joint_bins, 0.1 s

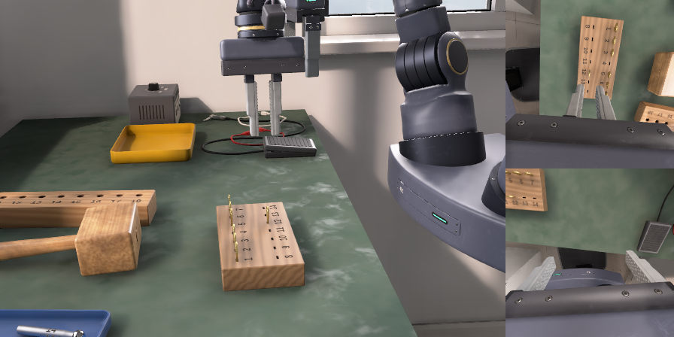R joints -27 11 5 102 -18 78 38, 363 -101 1024, 0 0 -100, 0 -100 0, 110. L joints -32 33 -7 84 -23 76 114, 478 89 973, 2 15 -99, 99 -15 0, 18. Torso joints 439. Camera 696 912 1200, -22 -92 -32, -97 24 -3

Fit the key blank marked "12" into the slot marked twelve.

done
